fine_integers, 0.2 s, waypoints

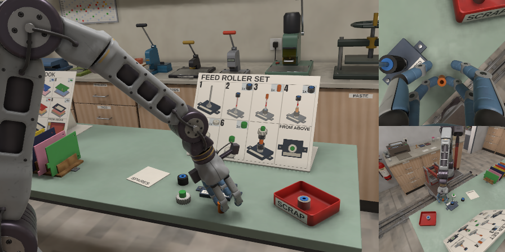R 681 -359 30, 25 -25 -93, -70 -72 0, 35, tips 19 -26 146, 18 26 146, -18 13 146, -18 -14 146. Camera -91 -617 552, 85 38 -35, 38 -92 -8
68081,-35930,3039,27408,-11151,5014,3546,1889,-2578,14615,1842,2568,14611,-1842,1325,14581,-1842,-1438,14564

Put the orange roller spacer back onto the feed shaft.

68080,-35930,3041,27348,-11271,5001,3542,1889,-2595,14618,1842,2664,14623,-1842,-162,13970,-1842,62,14064
